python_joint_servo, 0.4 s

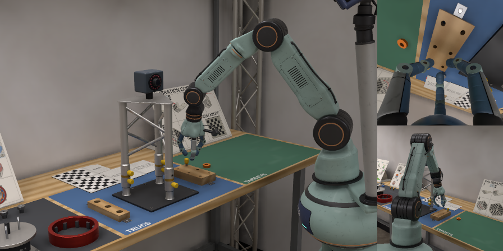R joints 23 22 106 -12 37 -50, 438 -242 99, 6 -22 -97, 81 58 -8, 29, tips 0 -23 147, 19 11 147, -19 11 146. Torso joints 271. Base. Camera 487 1641 698, -2 -97 -25, -100 2 -1
arm.servo_j([0.408, 0.384, 1.843, -0.203, 0.653, -0.873])
arm.gripper.move(0.029)
arm.move_thumb(0.000, -0.023, 0.147)
arm.move_index(0.019, 0.011, 0.147)
arm.move_middle(-0.019, 0.011, 0.146)
torso.move(0.271)
base.move(0.000, 0.000, 0.000)

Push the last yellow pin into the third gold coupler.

arm.servo_j([0.567, 0.570, 1.522, 0.086, 0.925, -1.047])
arm.gripper.move(0.030)
arm.move_index(0.019, 0.011, 0.146)
arm.move_middle(-0.020, 0.011, 0.146)
